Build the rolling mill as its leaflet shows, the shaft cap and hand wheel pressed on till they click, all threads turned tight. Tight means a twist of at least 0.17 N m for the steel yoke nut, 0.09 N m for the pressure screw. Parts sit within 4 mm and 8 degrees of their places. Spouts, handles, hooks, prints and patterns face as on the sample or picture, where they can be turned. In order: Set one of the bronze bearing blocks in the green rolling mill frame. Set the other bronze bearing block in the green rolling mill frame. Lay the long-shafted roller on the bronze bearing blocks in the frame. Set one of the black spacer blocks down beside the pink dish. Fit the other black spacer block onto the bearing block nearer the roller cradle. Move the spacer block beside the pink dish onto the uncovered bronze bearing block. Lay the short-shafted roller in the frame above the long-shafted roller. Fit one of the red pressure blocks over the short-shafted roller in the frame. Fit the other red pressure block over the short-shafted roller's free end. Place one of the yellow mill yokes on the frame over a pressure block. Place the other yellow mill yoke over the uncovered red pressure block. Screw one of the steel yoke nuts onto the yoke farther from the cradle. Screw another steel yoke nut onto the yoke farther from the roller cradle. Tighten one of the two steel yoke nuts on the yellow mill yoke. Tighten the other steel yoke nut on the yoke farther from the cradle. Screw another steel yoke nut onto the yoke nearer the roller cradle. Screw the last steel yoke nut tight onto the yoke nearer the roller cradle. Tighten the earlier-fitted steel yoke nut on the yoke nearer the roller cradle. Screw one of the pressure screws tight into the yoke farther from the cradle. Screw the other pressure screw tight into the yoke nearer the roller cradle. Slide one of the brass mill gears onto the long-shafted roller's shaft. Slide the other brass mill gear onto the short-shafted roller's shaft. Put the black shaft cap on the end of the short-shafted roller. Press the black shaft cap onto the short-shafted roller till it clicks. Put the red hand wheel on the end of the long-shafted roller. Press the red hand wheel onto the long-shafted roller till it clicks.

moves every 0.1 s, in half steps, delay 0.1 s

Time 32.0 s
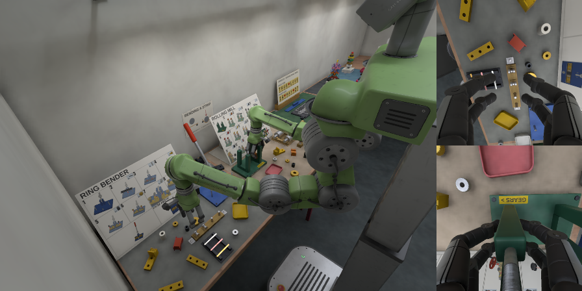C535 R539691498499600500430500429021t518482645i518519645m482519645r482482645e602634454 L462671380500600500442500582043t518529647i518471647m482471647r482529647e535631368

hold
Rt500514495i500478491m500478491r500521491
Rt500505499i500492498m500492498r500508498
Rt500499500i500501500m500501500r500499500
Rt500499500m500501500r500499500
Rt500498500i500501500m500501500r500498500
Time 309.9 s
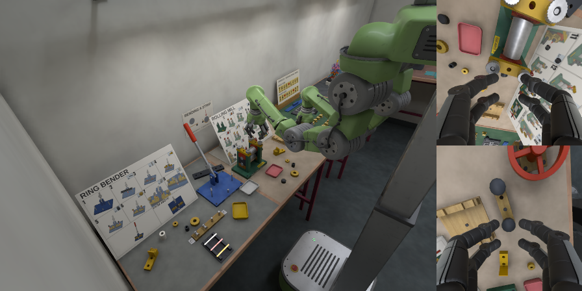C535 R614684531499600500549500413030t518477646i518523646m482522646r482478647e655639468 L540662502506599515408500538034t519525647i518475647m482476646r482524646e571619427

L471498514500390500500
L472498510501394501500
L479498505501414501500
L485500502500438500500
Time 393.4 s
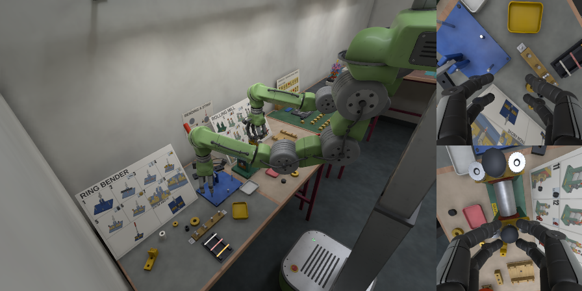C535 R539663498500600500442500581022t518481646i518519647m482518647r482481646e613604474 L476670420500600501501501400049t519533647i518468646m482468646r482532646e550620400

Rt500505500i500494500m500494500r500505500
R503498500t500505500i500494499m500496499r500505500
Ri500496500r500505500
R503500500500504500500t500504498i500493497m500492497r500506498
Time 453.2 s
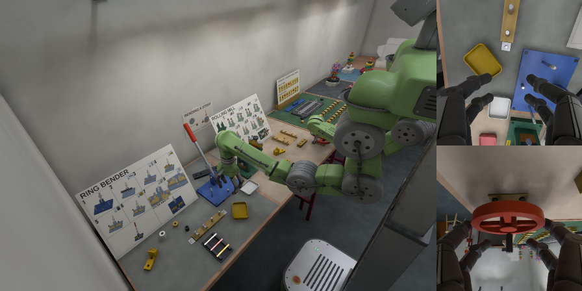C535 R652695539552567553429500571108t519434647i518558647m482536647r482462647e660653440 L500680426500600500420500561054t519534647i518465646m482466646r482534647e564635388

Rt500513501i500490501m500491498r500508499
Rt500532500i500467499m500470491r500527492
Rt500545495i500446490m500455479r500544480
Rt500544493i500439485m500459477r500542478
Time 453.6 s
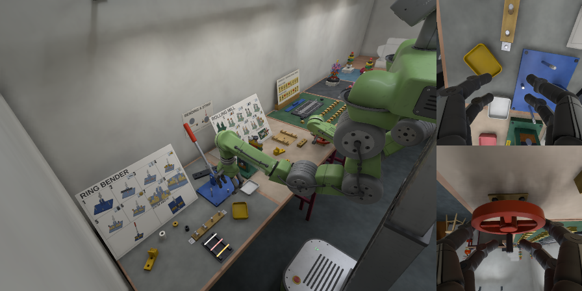C535 R652695539553567553429500571096t519444647i518556647m482517642r482481643e660653440 L500680426500600500420500561054t519534647i518465646m482466646r482534647e564635388

Rm500478488r500523488
R499488499i500438484m500484493r500517492
R496468499t500540494i500440485
R484450496495500506500m500483491
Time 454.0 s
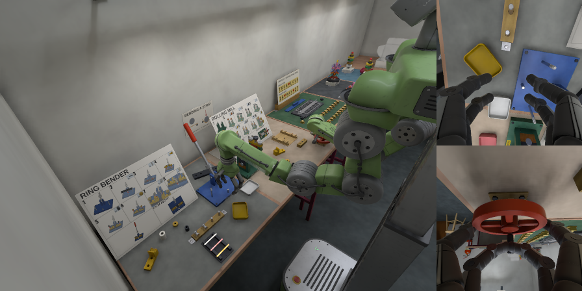C535 R652693539553567553429500571095t519445646i518556647m482504638r482494639e660652440 L500680426500600500420500561054t519534647i518465646m482466646r482534647e564635388

R466440496486500515500
R447442495480500522500
R438452494474500525500e466492551 Le500498500
R436464492473500526500
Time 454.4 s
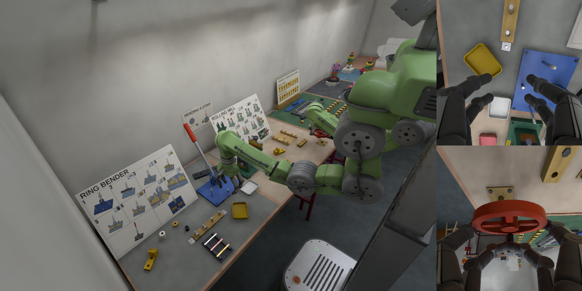C535 R643682537544578545429500570095t519445646i518556647m482504638r482493639e658649445 L500680426500600500420500561054t519534647i518465646m482466646r482534647e564635388

R435472494473500526500
R435476494473502526500
R436480492473500526500
R435484491471500528500
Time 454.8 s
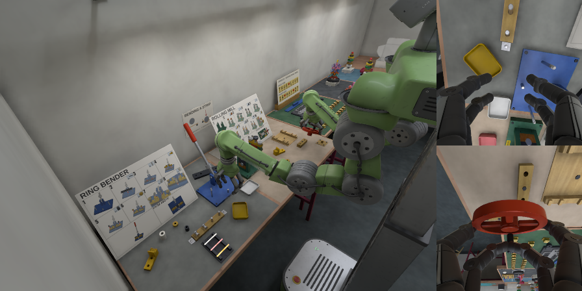C535 R629677536528592528429500571095t519445646i518556647m482504638r482493639e651645455 L499680426500600500420500561054t519534647i518465646m482466646r482534647e564635388

R435488491473500529500
R433490493474500528500
R433492493474500528500
R433494490471500528500
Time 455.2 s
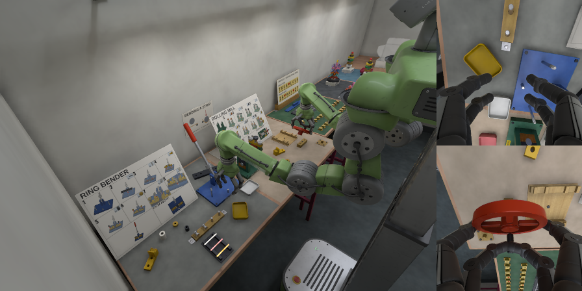C535 R614675534510599510429500570094t519445646i518556647m482504638r482493639e646637463 L500680426500600500420500561054t519534647i518465646m482466646r482534647e564635388

R433496490471502528500
R433498490474502528500
R432502488474500528500
R432506488474500528500
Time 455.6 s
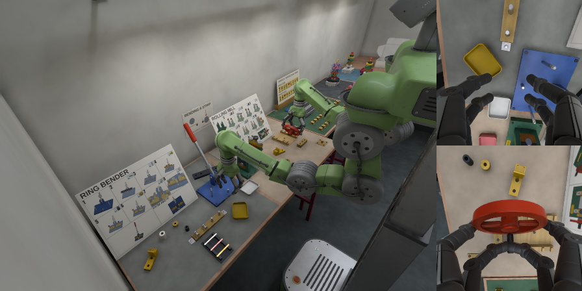C535 R599675531490599490429500571094t519445646i518556647m482504638r482493639e643630471 L500680426500600500420500561054t519534647i518465646m482466646r482534647e564635388

R432508488474500528500
R430512487474500528500
R429518486474500528500
R427526481475500526500
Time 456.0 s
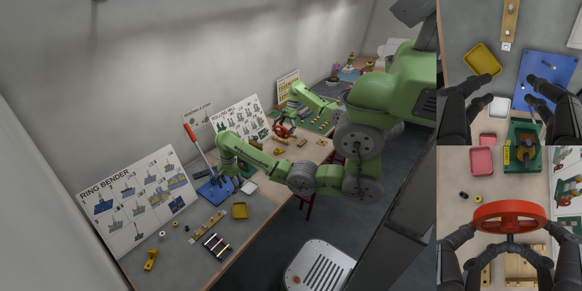C535 R583677528472591471429501570094t519445646i518556647m482504638r482493639e639627478 L500680426500600500420500561054t519534647i518465646m482466646r482534647e564635388

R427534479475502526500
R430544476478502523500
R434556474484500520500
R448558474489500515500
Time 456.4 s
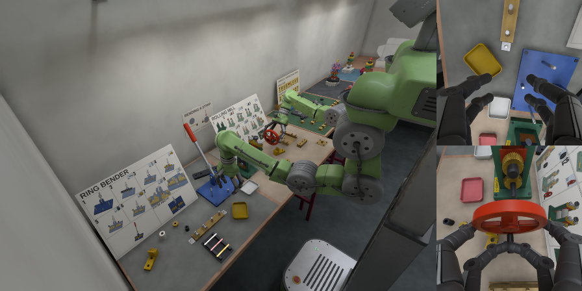C535 R567685523457579456429501570094t519446646i518556647m482504638r482493639e634630484 L500680426500600500420500561054t519534647i518465646m482466646r482534647e564635388

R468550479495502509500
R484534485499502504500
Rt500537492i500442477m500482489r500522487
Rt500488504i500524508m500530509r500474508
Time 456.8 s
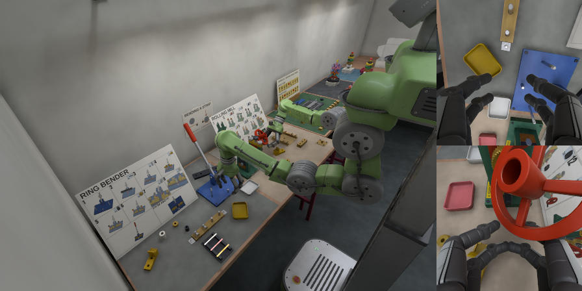C535 R560694520453575453429500571004t519482641i518503636m482503638r482493639e631634485 L499680426500600500420500561054t519534647i518465646m482466646r482534647e564635388

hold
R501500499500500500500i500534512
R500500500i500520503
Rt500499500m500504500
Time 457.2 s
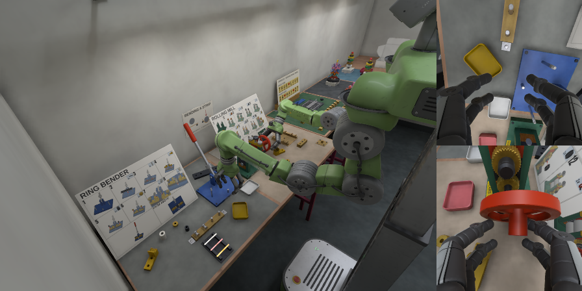C535 R560694520453575453429500571047t519468647i518531646m482531647r482470647e631634485 L500680426500600500420500561054t519534647i518465646m482466646r482534647e564635388

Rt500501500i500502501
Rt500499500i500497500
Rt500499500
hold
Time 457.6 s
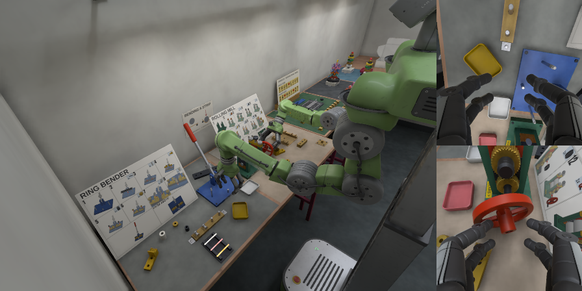C535 R560694520453575453429500571052t519467647i518535647m482533647r482468647e631634485 L500680426500600500420500561054t519534647i518465646m482466646r482534647e564635388

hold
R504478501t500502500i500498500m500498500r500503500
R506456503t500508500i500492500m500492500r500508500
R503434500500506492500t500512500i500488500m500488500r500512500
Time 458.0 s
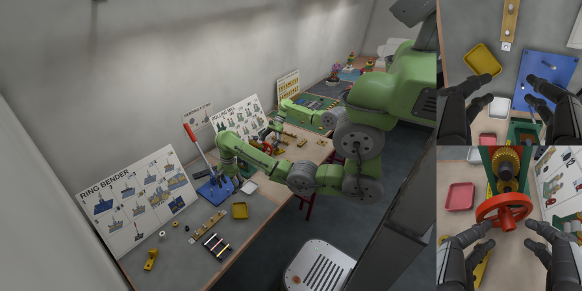C535 R560692520453575453429500571049t519468647i518533647m482532647r482469647e631634485 L499680426500600500420500561054t519534647i518465646m482466646r482534647e564635388

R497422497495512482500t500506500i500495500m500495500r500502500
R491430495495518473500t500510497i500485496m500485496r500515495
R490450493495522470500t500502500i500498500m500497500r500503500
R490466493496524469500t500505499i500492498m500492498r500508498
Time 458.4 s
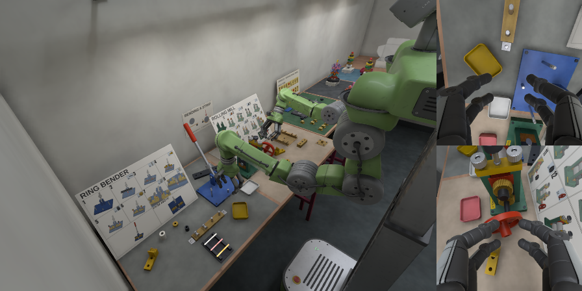C535 R560678520459580456438511578024t519480645i518520645m482519645r482481645e630626484 L500680426500600500420500561054t519534647i518465646m482466646r482534647e564635388

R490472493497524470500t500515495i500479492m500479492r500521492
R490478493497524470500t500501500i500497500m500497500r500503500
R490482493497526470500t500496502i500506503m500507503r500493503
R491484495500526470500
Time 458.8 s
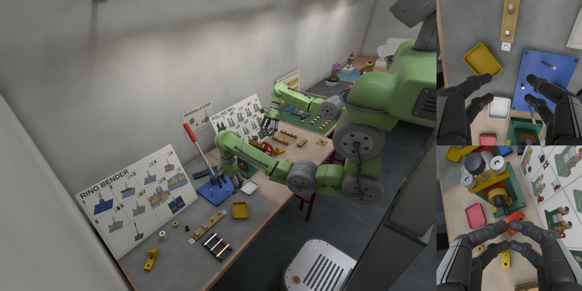C535 R557673519470587460457525587007t519486644i518509643m482509643r482491643e626619484 L499680426500600500420500561054t519534647i518465646m482466646r482534647e564635388

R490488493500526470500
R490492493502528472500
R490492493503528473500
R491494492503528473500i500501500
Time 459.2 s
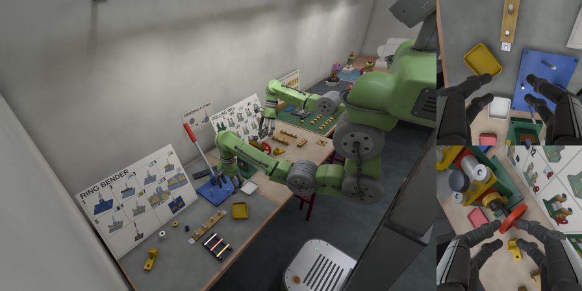C535 R555671518482592466482531593022t519481647i518519647m482519647r482481647e621613484 L499680426500600500420500561054t519534647i518465646m482466646r482534647e564635388

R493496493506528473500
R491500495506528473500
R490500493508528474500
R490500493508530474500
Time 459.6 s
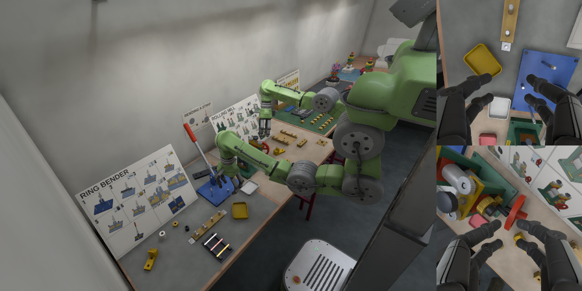C535 R553671517495596471508529595023t519481647i518520647m482519647r482481647e615608483 L500680426500600500420500561054t519534647i518465646m482466646r482534647e564635388

R491504492509530476500
R493506493510528477500
R493508493510528477500
R493510493510528477500
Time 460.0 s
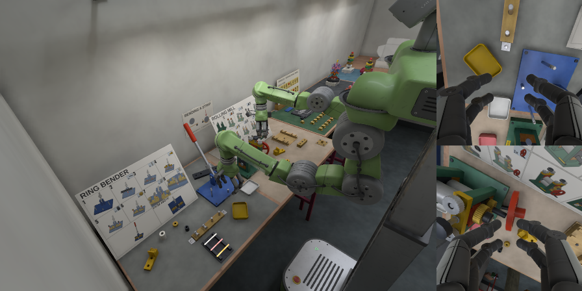C535 R551672516507597478533519593023t519481647i518520647m482519647r482481647e609607482 L499680426500600500420500561054t519534647i518465646m482466646r482534647e564635388

R494514492511526480500
R497516492511520485500
R500516494507514490500
R503508497504508496500
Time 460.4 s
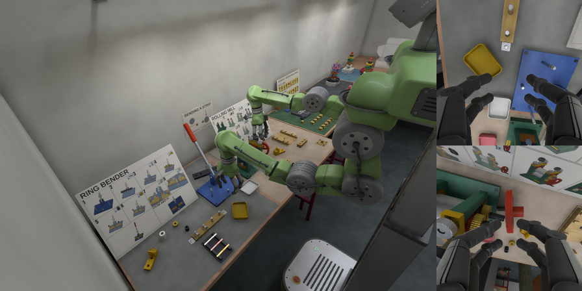C535 R550675515517597483550507586023t519481647i518520647m482519647r482481647e603606482 L499680426500600500420500561054t519534647i518465646m482466646r482534647e565635388

hold
hold
hold
R501500499502498504500e507516496
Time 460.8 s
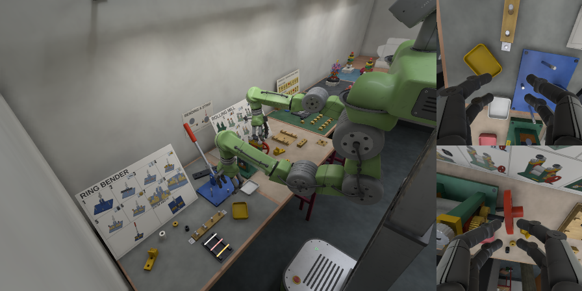C535 R550676515518597483552505585023t519481647i518520647m482519647r482481647e603607482 L499680426500600500420500561054t519534647i518465646m482466646r482534647e565635388

R503500497505498510500e519532488 Le497500503
R506498497511496518500
R508496497515496522500
R510502495516494523500
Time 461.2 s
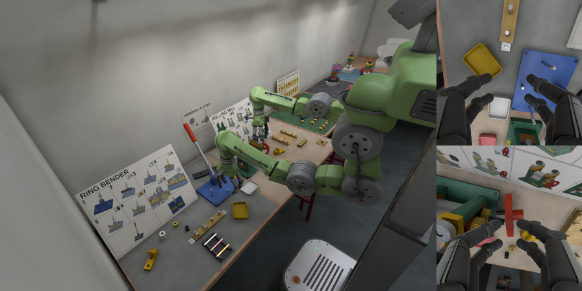C535 R550676515509599489550505587023t519481647i518520647m482519647r482481647e607612479 L499680426500600500420500561054t519534647i518465646m482466646r482534647e565635388

R507506496515494522500
R506516497511496518500
R501524499506498511500
R500526500
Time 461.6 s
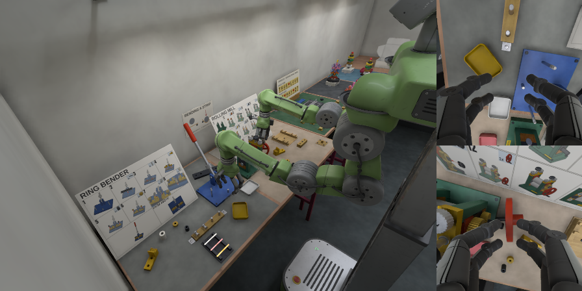C535 R551679514494600499546504588023t519481647i518520647m482519647r482481647e617622472 L500680426500600500420500561054t519534647i518465646m482466646r482534647e564635388

R500522500
R501512499
hold
R503500497
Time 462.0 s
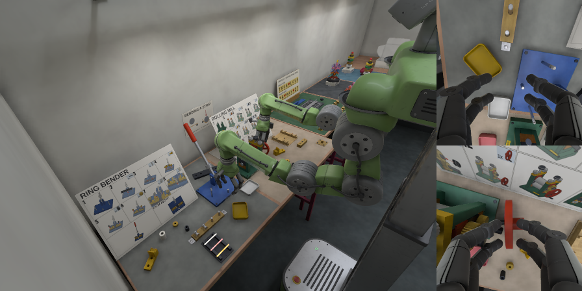C535 R550683514494600499546504589023t519481647i518520647m482519647r482481647e618624471 L499680426500600500420500561054t519534647i518465646m482466646r482534647e564635388

hold
Rt500503500i500497500m500497500r500503500
Rt500505500i500495500m500495500r500505500
Rt500505500i500495500m500495500
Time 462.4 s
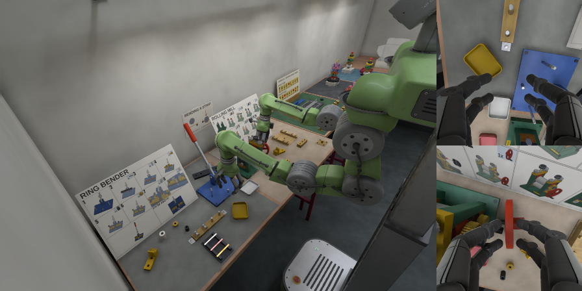C535 R550683514494600499546504589020t519482647i518519647m482518647r482482647e618625471 L499680426500600500420500561054t519534647i518465646m482466646r482534647e564635388

Rt500505500i500495500m500495500r500505500
Rt500505500i500495500m500495500r500505500
R503498500i500495500m500495500r500505500
Rt500509496i500486494m500486494r500514494
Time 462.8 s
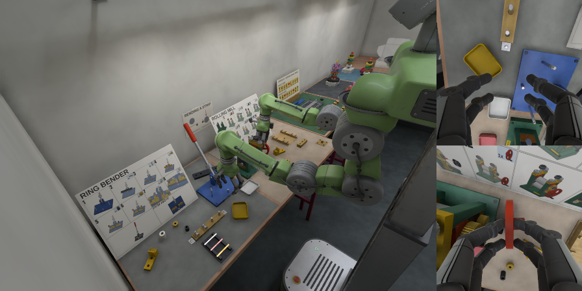C535 R550683514494600499546504589011t519487647i518514647m482514647r482487647e618625471 L499680426500600500420500561054t519534647i518465646m482466646r482534647e564635388

Rt500518490i500473485m500473485r500526485
R503496500t500520488i500470482m500470482r500529482
R510484507t500518490i500473485m500473485r500526485
R519470515500496500500t500520489i500471483m500471483r500528483
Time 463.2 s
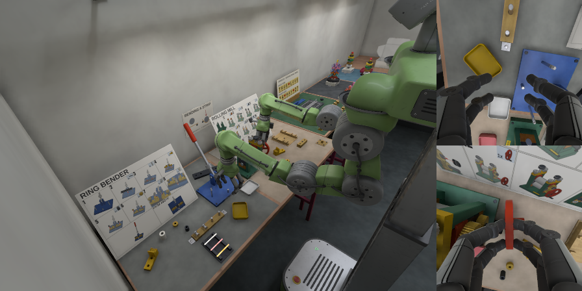C535 R550682515494600499546504589007t519489646i518512646m482512646r482489646e618625471 L499680426500600500420500561054t519534647i518465646m482466646r482534647e564635388

R528460526501486501500t500523488i500467480m500467480r500532481
R532456530503476500500t500523487i500466479m500466478r500534479
R526462522503468500500t500524487i500466478
R517470514503462500500
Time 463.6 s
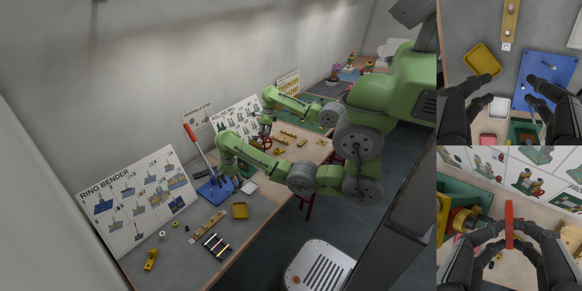C535 R556674520494600500535502594007t519489646i518512646m482511646r482489646e620622473 L500680426500600500420500561054t519534647i518465646m482466646r482534647e564635388

R510476507503460500500
R507478504501462499500
R507482504501462499500
R506486503503462500500
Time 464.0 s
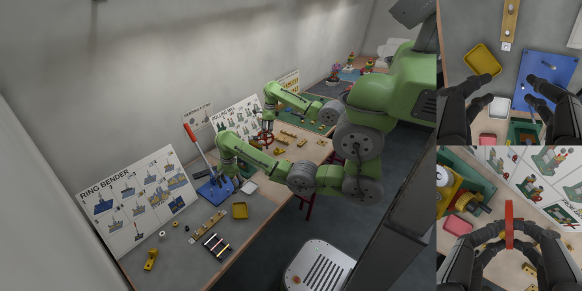C535 R558669522494600499507501600007t519489646i518512646m482511646r482489646e621621474 L499680426500600500420500561054t519534647i518465646m482466646r482534647e564635388

R506490503503462500500
R506492500503462500500
R503494500501462501500
R503496500501462501500
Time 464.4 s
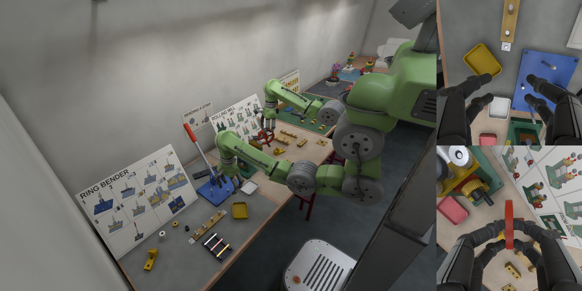C535 R558668522494600500478499598007t519489646i518512646m482511646r482489646e621621474 L499680426500600500420500561054t519534647i518465646m482466646r482534647e564635388

R503498500501462499500
R503498500501462499500
R503498500500462497500
R503498500498462496500
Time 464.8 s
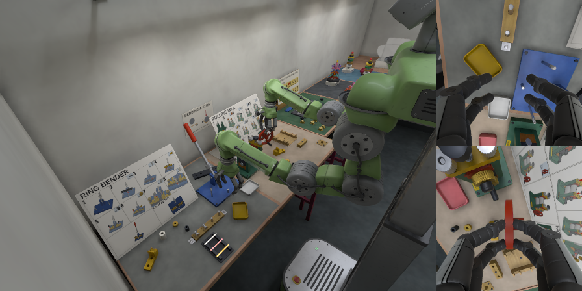C535 R558668522495600499452499588007t519489646i518512646m482511646r482489646e620621475 L499680426500600500420500561054t519534647i518465646m482466646r482534647e564635388

R501498499498462496500
R501498499498462496500
R503498500497462497500
R503498500497462497500
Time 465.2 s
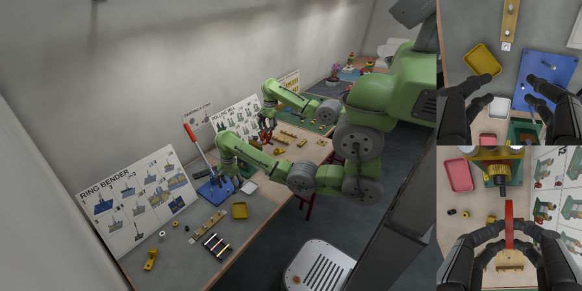C535 R558667522499600496429502570007t519489646i518512646m482511646r482489646e618620476 L499680426500600500420500561054t519534647i518465646m482466646r482534647e564635388

R503500500497462497500
R501498499497462497500
R501498499497462497500
R503496500497462497500
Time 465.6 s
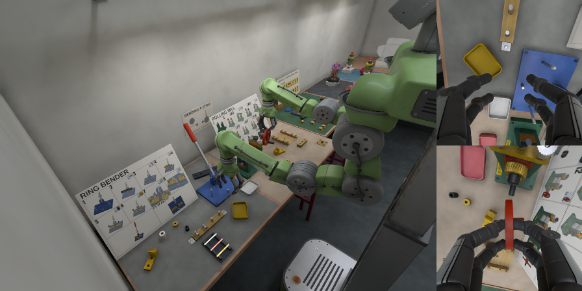C535 R559668522502600494412505547007t519489646i518512646m482511646r482489646e616620478 L499680426500600500420500561054t519534647i518465646m482466646r482534647e564635388

R503498500494462497500
R501498501494462497500
R501498499496464499500
R501498499494464500500e490488507
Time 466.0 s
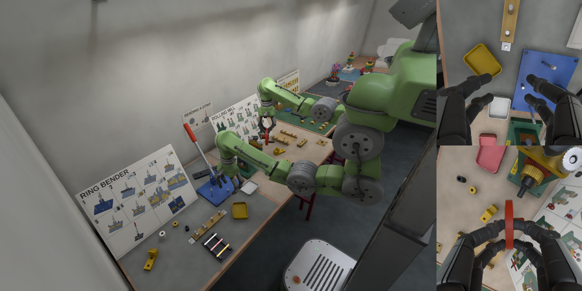C535 R559668523506599492402508521007t519489646i518512646m482511646r482489646e614619480 L499680426500600500420500561054t519534647i518465646m482466646r482534647e564635388

R501500499493462499500
R501498499494462500500e486484509
R500502497494462500500
R499502499494462500500
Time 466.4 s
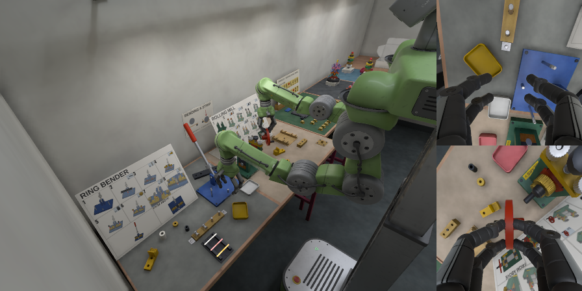C535 R558668522509599489401508493007t519489646i518512646m482511646r482489646e613616481 L500680426500600500420500561054t519534647i518465646m482466646r482534647e565634388

R498506496493462499500
R497504494493462499500
R497506494492464500500
R496508496492464500500
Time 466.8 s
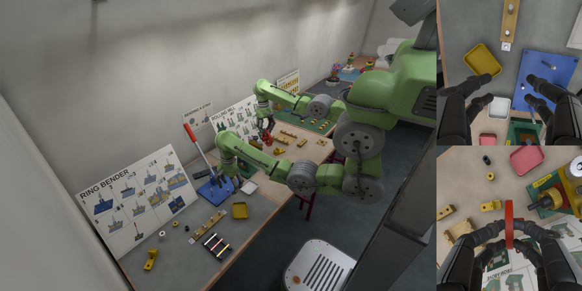C535 R558669522513598487407508465007t519489646i518512646m482511646r482489646e610616482 L499680426500600500420500561054t519534647i518465646m482466646r482534647e565634388

R494512495492464500500e482492508 Le497502503
R494516492490464499500
R495528490489464498500
R495538490489468498500
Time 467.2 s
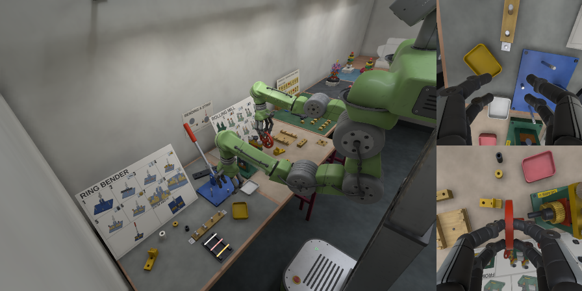C535 R556673521518597484420505441007t519489646i518512646m482511646r482489646e607615483 L499680426500600500420500561054t519534647i518465646m482466646r482534647e565634388

R494538492491476497500
R496530493494486497500
R500516494
R503504497500498500500
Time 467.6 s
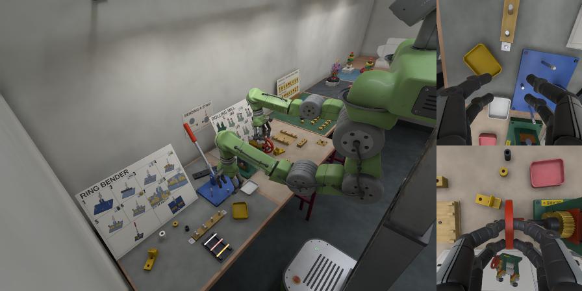C535 R555680519523595481430503429007t519489646i518512646m482511646r482489646e603617485 L499680426500600500420500561054t519534647i518465646m482466646r482534647e565634388

hold
hold
R500500494496502502500
R495502490494502503500
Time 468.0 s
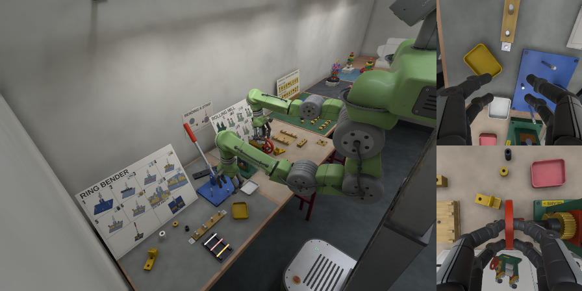C535 R555681519523595481430503428007t519489646i518512646m482511646r482489646e603617485 L500680426500600500420500561054t519534647i518465646m482466646r482534647e565634388

R494502489496500502500
R494498489
R497496492
R498498493
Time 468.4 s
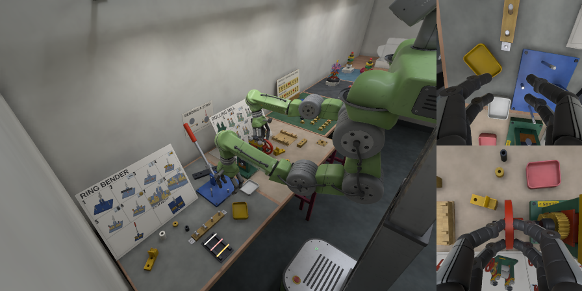C535 R553681517523595478430500429007t519489646i518512646m482511646r482489646e602616485 L499680426500600500420500561054t519534647i518465646m482466646r482534647e565634388

hold
hold
R501498499
R504496501
R506496503
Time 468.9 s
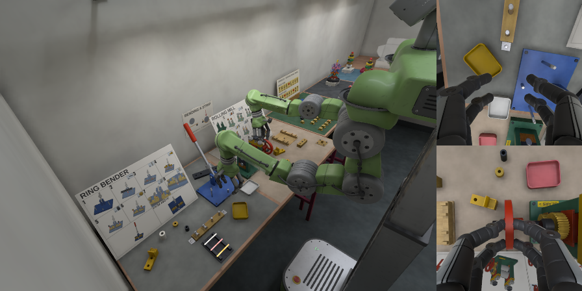C535 R553681517523595478430500428007t519489646i518512646m482511646r482489646e601616485 L500680426500600500420500561054t519534647i518465646m482466646r482534647e565634388

R506496503
hold
hold
hold
